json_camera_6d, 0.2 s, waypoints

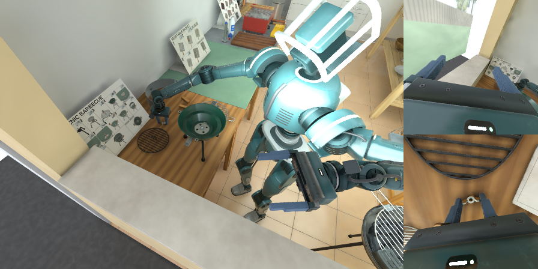R -248 -81 1239, -1 61 79, -98 -14 10, 41. L 153 103 442, -100 6 4, -3 -79 61, 110. Base. Camera 941, 0 -62 -78
{"right": {"position": [-0.248, -0.081, 1.239], "rotation": [-0.173, 0.779, -0.602, -0.985, -0.142, 0.098], "gripper": 0.041}, "left": {"position": [0.153, 0.103, 0.442], "rotation": [-0.070, -0.611, -0.788, -0.027, -0.789, 0.614], "gripper": 0.110}, "base": [0.000, 0.000, 0.000]}

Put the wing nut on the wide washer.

{"right": {"position": [-0.245, -0.096, 1.217], "rotation": [-0.161, 0.775, -0.611, -0.987, -0.133, 0.092], "gripper": 0.031}, "left": {"position": [0.153, 0.103, 0.443], "rotation": [-0.070, -0.611, -0.788, -0.027, -0.789, 0.614], "gripper": 0.110}, "base": [0.000, 0.000, 0.000]}
